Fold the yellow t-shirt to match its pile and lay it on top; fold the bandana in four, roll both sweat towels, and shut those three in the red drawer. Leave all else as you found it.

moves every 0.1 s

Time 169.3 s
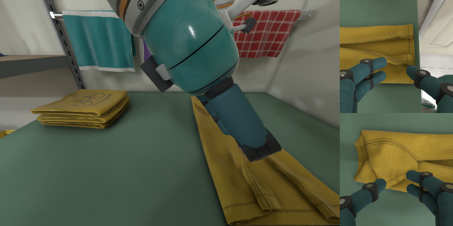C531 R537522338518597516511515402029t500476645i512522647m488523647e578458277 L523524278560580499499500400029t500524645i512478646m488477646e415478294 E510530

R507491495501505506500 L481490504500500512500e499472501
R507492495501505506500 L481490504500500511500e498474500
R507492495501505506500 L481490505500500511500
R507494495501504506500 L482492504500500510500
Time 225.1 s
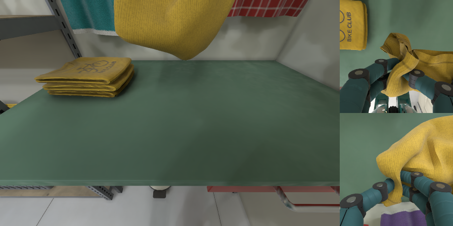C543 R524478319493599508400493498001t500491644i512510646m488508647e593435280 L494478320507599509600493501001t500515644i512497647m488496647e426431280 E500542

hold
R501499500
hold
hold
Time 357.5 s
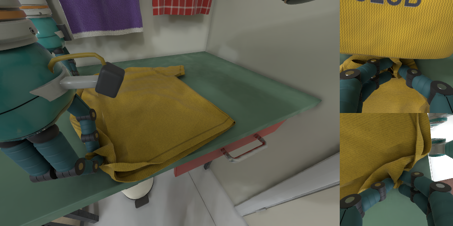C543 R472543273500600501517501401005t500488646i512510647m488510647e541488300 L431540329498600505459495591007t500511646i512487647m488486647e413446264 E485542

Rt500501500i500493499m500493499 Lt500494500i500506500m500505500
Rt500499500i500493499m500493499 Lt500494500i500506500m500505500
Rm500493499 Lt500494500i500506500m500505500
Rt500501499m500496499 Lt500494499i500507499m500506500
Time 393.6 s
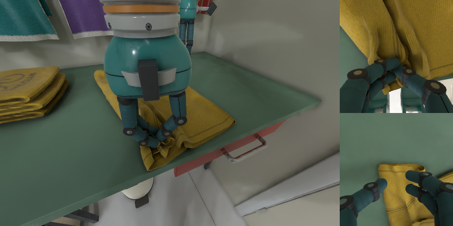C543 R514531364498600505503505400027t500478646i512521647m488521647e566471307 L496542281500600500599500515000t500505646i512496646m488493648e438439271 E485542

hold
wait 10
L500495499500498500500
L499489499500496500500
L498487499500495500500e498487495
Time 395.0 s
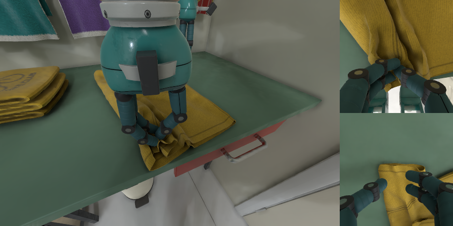C543 R514531364498600505503505400027t500478646i512521647m488521647e566471307 L496539281500600500598500518000t500504646i512497646m488493648e437437270 E485542

L497488498500495500500
L494489497500494500500
L492491496500494500500
L490492495500495500500
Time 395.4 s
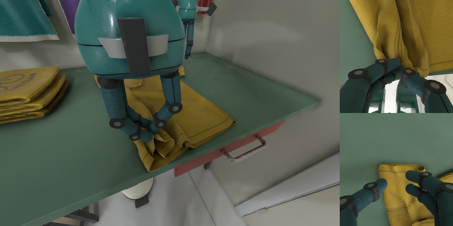C543 R514531364498600505503505400027t500478646i512521647m488521647e566471307 L494535280500600500596500526000t500504646i512498646m488493648e435433268 E485542

L489494495500496500500
L489496494500497501500
L489497495500497501500
L493499497
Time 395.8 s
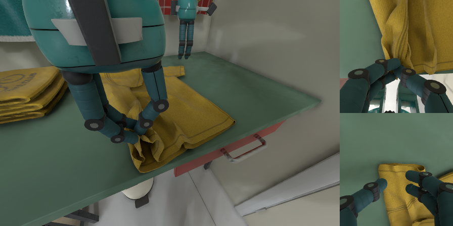C543 R514531364498600505503505400027t500478646i512521647m488521647e566471307 L489533277499600500595501532000t500504646i512498646m488493648e431430266 E485542

hold
hold
hold
hold
L493500497500499500500
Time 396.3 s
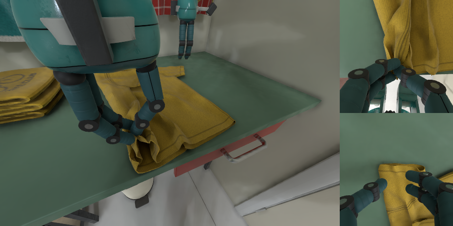C543 R514531364498600505503505400027t500478646i512521647m488521647e566471307 L488533277499600500595501532000t500504646i512498646m488493648e430430266 E485542

L486500495500497500500
L483500494500497500500
L483500494500497500500
L484500495500497500500
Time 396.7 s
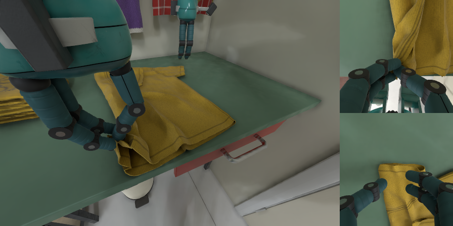C543 R514531364498600505503505400027t500478646i512521647m488521647e566471307 L482533274499600500593500536000t500504646i512498645m488493648e425429263 E485542

L484500495500497500500
L484500495499497501500
L483501496499498502500e493496495
L484502496498499504500
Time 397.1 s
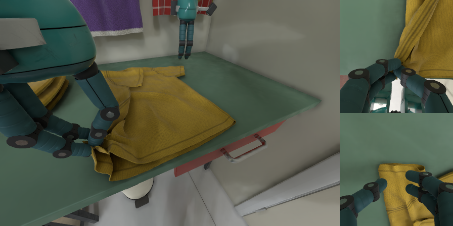C543 R514531364498600505503505400027t500478646i512521647m488521647e567471307 L475533272498600499592502540000t500504646i512499645m488493648e420427260 E485542

L485503496497499506500
L485505497497500507500
L486508497498500507500
L486510497498500507500
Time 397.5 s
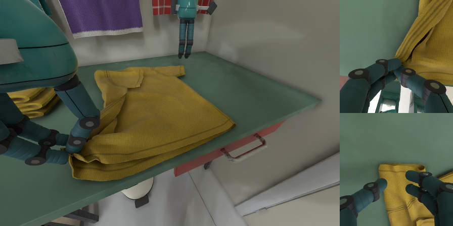C543 R514530364498600505503505400027t500478646i512521647m488521647e567471307 L468535270489599495591512540000t500504646i512499645m488493648e420428261 E485542

L487509498497500506500
L493505499
hold
hold
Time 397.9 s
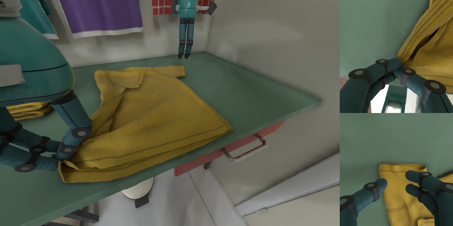C543 R514530364498600505503505400027t500478646i512521647m488521647e567471308 L464537270484598493590517540000t500504646i512499645m488493648e421429262 E485542

hold
hold
L505497501500500501500
L511493501500500502500
L514492502499500502500
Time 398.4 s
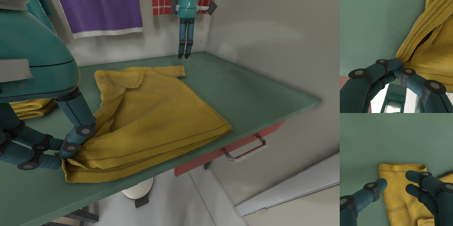C543 R514530364498600505503505400027t500478646i512521647m488521647e567471307 L467536270483598493590519540000t500504646i512499645m488493648e423428262 E485542

L515493502499500502500
L515496503498500504500
L516498502498500505500
R500500500 L517499503497500505500
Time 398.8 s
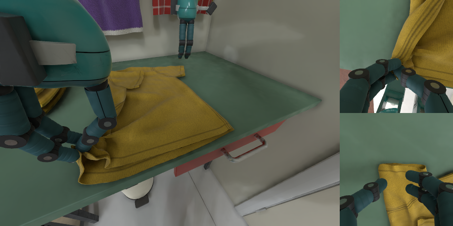C543 R514530364498600505503505400027t500478646i512521647m488521647e567471307 L473534271477597490589525539000t500504646i512499645m488493648e431428265 E485542

L516499503497500506500
L516501503498500506500
L515503503498500506500
L515505504497500506500
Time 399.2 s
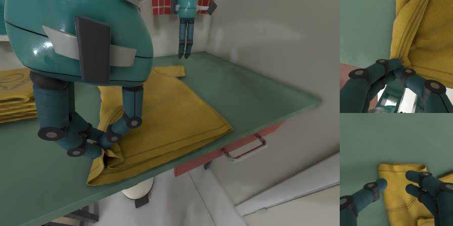C543 R514530364498600505503505400027t500478646i512521647m488521647e567471308 L480534273469594486586534538000t500504646i512499645m488493648e442431269 E485542

L514507504498500505500
L514508504498500505500
L513508504498500505500
L513509504498501505500e525512503
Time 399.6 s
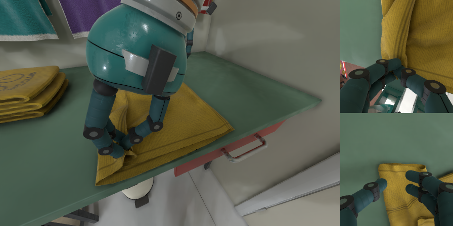C543 R514530364498600505503505400027t500478646i512521647m488521647e567471307 L485537275461591483583542537000t500504646i512499645m488493648e452437272 E485542

L512509504498500505500
L507506502498500503500
hold
hold
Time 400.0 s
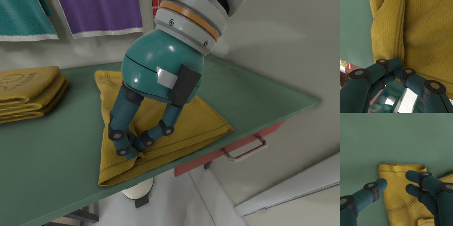C543 R514530364498600505503505400027t500478646i512521647m488521647e566471307 L489540276457588481581547535000t500504646i512499645m488493648e459441273 E485542

hold
hold
Li500513493m500520490
Lt500485491i500507496m500513493
Lt500501497i500494500m500500497
